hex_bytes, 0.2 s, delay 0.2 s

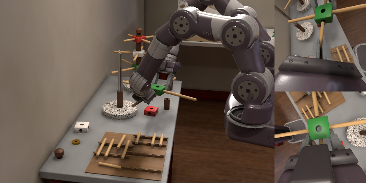R 108 578 1454, -26 87 -43, -86 0 51, 57. L 37 573 1335, 9 62 78, 75 48 -46, 10. Base. Camera 763, 0 38 93, 100 -1 0

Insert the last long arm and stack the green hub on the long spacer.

8008008008008008007F58477FC8647F78407F3FFF800800800
